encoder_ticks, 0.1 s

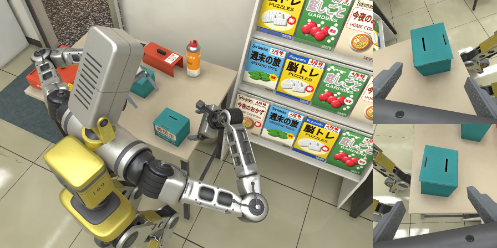R joints 52 59 -41 123 -71 78 -62, 352 -123 175, -5 69 -72, 89 35 28, 100. L joints 72 71 -67 131 -68 60 -56, 337 121 175, 4 -69 -72, -93 24 -28, 100. Torso joints 355. Base. Camera -218 -579 1146, 45 40 -80, 64 -77 -2
2635,2721,1585,3446,1238,2930,1347,100,2872,2854,1290,3533,1273,2735,1410,100,355,0,0,2048

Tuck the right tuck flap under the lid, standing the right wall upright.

done
